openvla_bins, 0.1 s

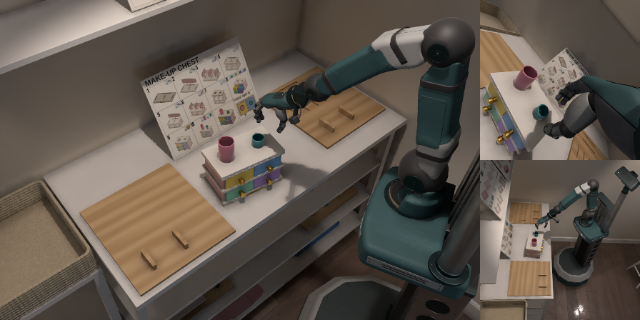R 90 -110 1398, -7 62 78, -79 -52 33, 54, tips 15 12 124, 24 81 125, 7 81 126. Base. Camera 1980, 0 -69 -73

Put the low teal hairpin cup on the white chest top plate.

133 126 121 130 126 130 144 128 128 128 128 128 128 128 128 128 128 128 128
